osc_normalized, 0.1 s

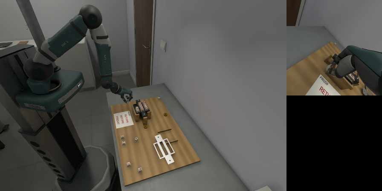R 384 275 116, 5 5 -100, 79 61 7, 5, tips 15 32 124, 15 61 126, 6 44 71. Base. Camera 667 -475 773, -17 77 -61, 98 22 1

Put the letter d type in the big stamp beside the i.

[0.111, -0.051, 0.039, 0.004, 0.007, -0.057, 0.97, 0.000, 0.000, 0.000, 0.000, 0.000, 0.000, 0.000, 0.000, 0.000, 0.000, 0.000, 0.000]
